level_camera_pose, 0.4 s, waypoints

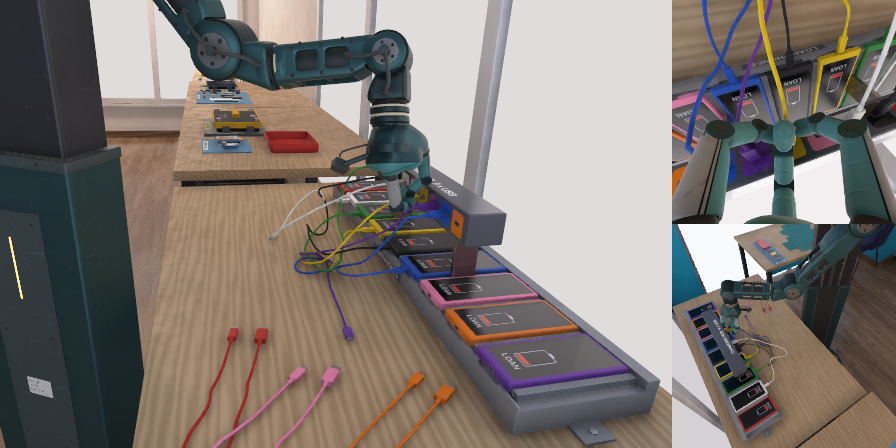R 142 272 816, 38 87 32, 36 -45 82, 17, tips 0 -9 135, 16 9 141, 20 -12 117. Base. Camera 412, 2 36 93, 100 -4 0
R536568454538587532536455582017t500500500i500500500m500500500 B500500500

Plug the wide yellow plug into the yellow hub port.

R537567454537584539535449578021t500521481i464479459
